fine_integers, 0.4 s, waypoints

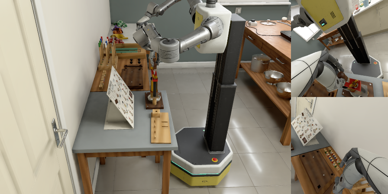R 497 -421 372, 0 0 -100, 91 42 0, 20, tips 16 26 122, 17 76 123, 7 47 80, -11 43 71. L 421 128 334, -2 0 -100, 76 65 -1, 18, tips 16 -33 134, 27 -67 136, 7 -67 135, -11 -46 60. Base. Camera 521 1701 1007, -2 -86 -51, -100 3 0
49662,-42052,37175,-16970,-26428,28,1958,1559,2565,12211,1718,7554,12343,694,4734,8002,-1057,4333,7100,42069,12839,33415,-13110,-28347,92,1836,1561,-3256,13395,2693,-6693,13568,669,-6730,13503,-1091,-4644,5987,0,0,0

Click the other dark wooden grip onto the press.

49612,-42113,37209,-16981,-26441,25,2016,1538,2538,12214,1726,7724,12339,694,4738,7957,-1055,4336,7060,42030,12833,33622,-13113,-28354,86,574,1554,-3218,13405,2729,-6731,13572,667,-6770,13542,-1086,-4561,6050,-10,10,-1
